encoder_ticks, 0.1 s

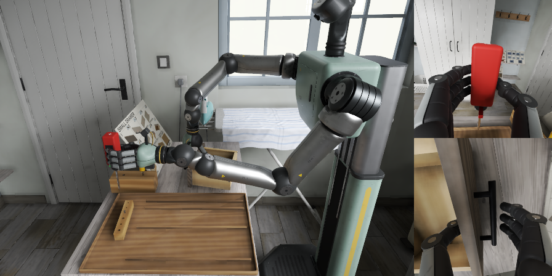R joints 93 23 -114 84 -67 3 164, 581 -142 63, 3 -1 -100, 98 -21 3, 63, tips 0 -42 145, 23 40 147, 0 39 147, -23 40 147. L joints 24 -7 6 91 -8 -24 85, 813 197 290, 100 -8 2, -8 -100 1, 35, tips 0 28 145, 23 -25 146, 0 -25 146, -23 -25 146. Torso joints 758. Base. Camera 483 1022 725, 2 -91 -42, -100 -2 -2
3109,2311,752,3004,1285,2084,3908,63,0,-42,145,23,40,147,0,39,147,-23,40,147,2317,1965,2112,3083,1962,1779,3012,35,0,28,145,23,-25,146,0,-25,146,-23,-25,146,758,0,0,2048

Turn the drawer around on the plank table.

3109,2312,752,3005,1285,2084,3908,54,0,-37,145,23,34,147,0,34,147,-23,35,147,2317,1965,2112,3084,1962,1778,3012,21,0,-8,128,23,-6,140,0,-6,140,-23,-4,139,758,0,0,2048
